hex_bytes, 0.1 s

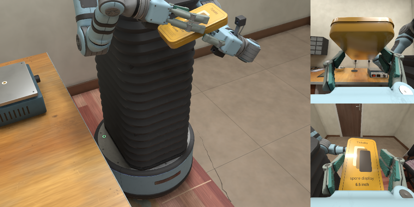R 99 374 813, 88 35 33, 38 -6 -92, 92. L 114 412 819, -78 -51 -37, -41 -5 91, 91. Camera 635, 0 64 77, 100 0 0

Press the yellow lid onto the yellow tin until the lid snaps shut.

7EC803815800800800610800800800800800800667
